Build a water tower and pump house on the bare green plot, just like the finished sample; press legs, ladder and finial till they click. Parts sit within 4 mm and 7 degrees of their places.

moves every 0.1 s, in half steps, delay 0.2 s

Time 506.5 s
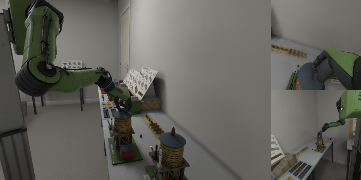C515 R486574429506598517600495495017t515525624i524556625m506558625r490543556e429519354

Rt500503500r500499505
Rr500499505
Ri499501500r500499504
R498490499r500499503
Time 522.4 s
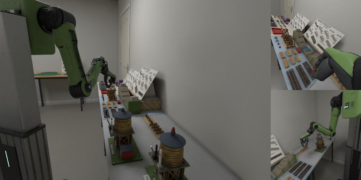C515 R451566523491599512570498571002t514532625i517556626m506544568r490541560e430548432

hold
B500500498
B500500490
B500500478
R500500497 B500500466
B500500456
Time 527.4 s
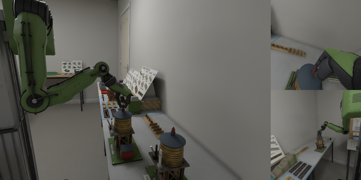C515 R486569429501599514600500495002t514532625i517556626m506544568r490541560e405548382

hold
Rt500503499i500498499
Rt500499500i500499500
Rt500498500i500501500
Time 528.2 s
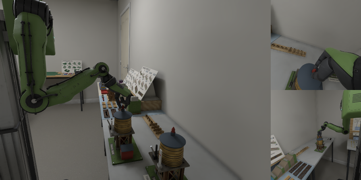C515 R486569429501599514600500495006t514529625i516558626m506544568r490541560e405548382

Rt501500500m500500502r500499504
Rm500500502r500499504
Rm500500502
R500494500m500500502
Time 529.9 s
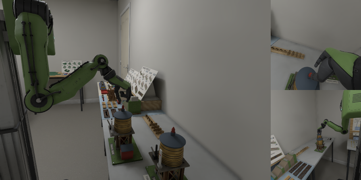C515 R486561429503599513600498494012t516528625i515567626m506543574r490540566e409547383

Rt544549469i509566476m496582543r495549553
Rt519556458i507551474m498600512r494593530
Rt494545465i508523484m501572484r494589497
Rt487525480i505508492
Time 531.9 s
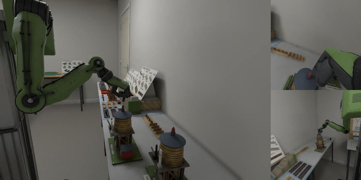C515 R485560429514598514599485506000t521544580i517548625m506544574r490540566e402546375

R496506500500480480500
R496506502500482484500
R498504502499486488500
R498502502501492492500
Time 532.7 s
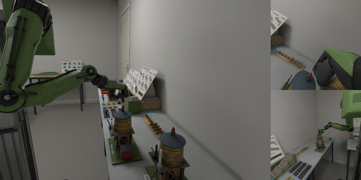C515 R485561429529594518591467524000t521544580i517548625m506544574r490540566e395541365

R502522500500498500500
R502522502
R500516500
R500514500
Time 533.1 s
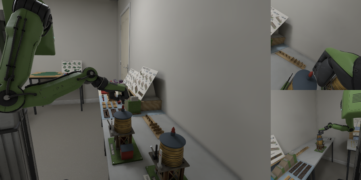C515 R485565429529594518591467525000t521544580i517548625m506544574r490540566e394541366

R500516498498500502500
R500518496498502504500
R501522494497502506500
R501528494
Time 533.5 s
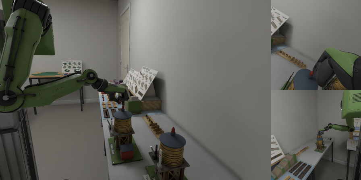C515 R485566429529594518591467525000t521544580i517549625m506544574r490540566e393541366

R501534492495502506500
R503534492
Ri500498499
Ri501497499
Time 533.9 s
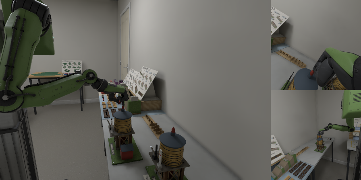C515 R484566429529594518591467525000t521544580i517550625m506544574r490540566e394541366

hold
R503532492
R502518496498500504500i500497499
R502502500500500500500
R504484500
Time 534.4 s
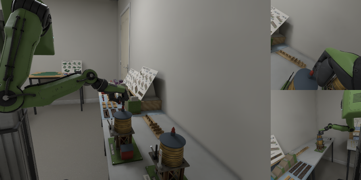C515 R484566429529594518591467525000t521544580i517549625m506544574r490540566e394541366

R502470500i501496499
R500464496498500498500i500499500
R497470488496500498500i500501500
R497476472494500499500
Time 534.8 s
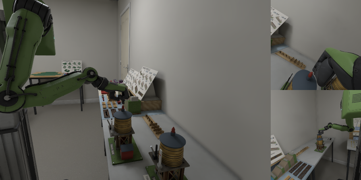C515 R485562429530594518591467524000t521544580i518546624m506544574r490540566e396541364

R499480456490502501500i500502501
R499478437481502504500i500499500
R496478423475504505500i499500500
R496480425475506505500
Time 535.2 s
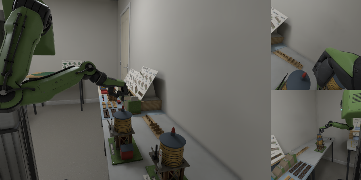C515 R485557421530595512591468526000t521544580i517548625m506544574r490540566e402531350

R497486437477508506500i500501500
R497494455483506504500
R499498474490502503500
R499498488i500502501
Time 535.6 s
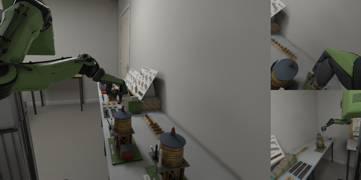C515 R484553406527596494593476526000t521544580i518546624m506544574r490540566e413513335

Ri500502501
hold
hold
Rt500501502i499504501m500500501
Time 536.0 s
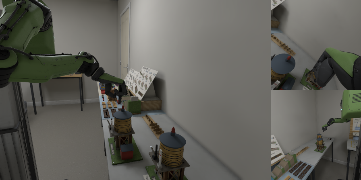C515 R483553403526596492594477527000t521544580i518547624m506544574r490540566e415509333

Rt499498518i498518504m500501512r500499505
Rt497481538i499533504m499509532r499501524
Rt496458539i502544501m498538545r498527550
Rt496449522i504539496m498559535r498555548
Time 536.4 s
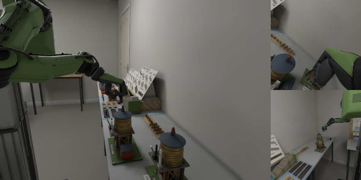C515 R483553403526596491594477527000t519541601i516564628m506544590r490538576e415509333

Rt498466506i504527495m499550516r499562525
Rt499483498m500524501r500535504
Rt499493498m500508499r500517498
Rm500503500
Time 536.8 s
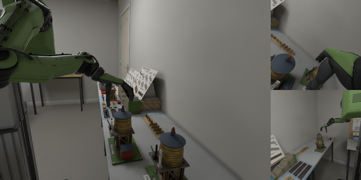C515 R483553403526596491594477527096t515490624i520601626m504603625r488601622e415509333

hold
hold
hold
hold
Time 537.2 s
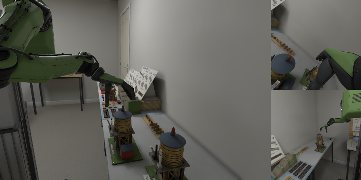C515 R483553403526596492594477527096t515487623i521602625m504606625r488606622e415509333

hold
hold
hold
hold
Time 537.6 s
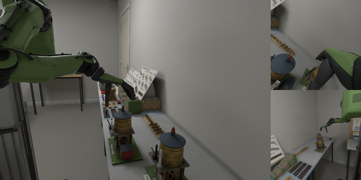C515 R483553403526596492594477527096t515487623i521602625m504606625r488606622e415509333

hold
hold
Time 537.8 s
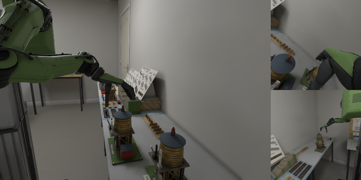C515 R483553403526596492594477527096t515487623i521602625m504606625r488606622e415509333

hold
hold
R500500500
done
